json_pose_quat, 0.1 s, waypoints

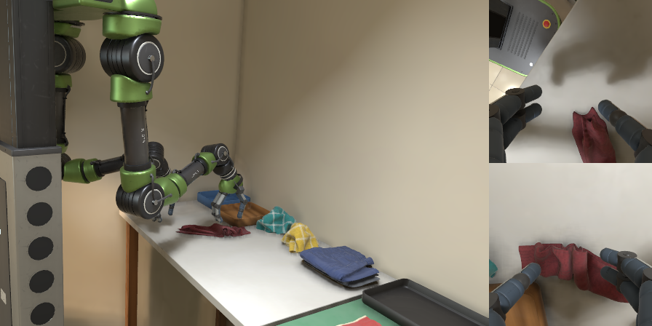R 513 -150 880, 0 0 -100, -98 19 0, 69, tips 0 -44 146, 12 42 147, -12 42 147. L 360 29 863, 1 0 -100, 93 36 0, 65, tips 0 41 146, 12 -41 147, -12 -41 147. Base. Camera -501 -1237 1376, 69 70 -20, 72 -69 6
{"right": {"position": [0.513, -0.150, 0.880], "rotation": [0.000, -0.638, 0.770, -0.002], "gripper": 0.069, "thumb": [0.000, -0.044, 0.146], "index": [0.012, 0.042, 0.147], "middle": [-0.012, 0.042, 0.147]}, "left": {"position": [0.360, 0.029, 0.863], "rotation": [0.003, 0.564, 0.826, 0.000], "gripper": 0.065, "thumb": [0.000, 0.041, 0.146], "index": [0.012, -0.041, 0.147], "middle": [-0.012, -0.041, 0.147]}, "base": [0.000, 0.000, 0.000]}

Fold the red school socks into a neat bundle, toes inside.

{"right": {"position": [0.520, -0.148, 0.882], "rotation": [0.003, -0.638, 0.770, -0.005], "gripper": 0.040, "thumb": [0.000, -0.028, 0.146], "index": [0.012, 0.027, 0.147], "middle": [-0.012, 0.027, 0.147]}, "left": {"position": [0.368, 0.024, 0.863], "rotation": [0.003, 0.559, 0.829, 0.000], "gripper": 0.066, "thumb": [0.000, 0.042, 0.146], "middle": [-0.012, -0.041, 0.146]}, "base": [0.000, 0.001, 0.001]}
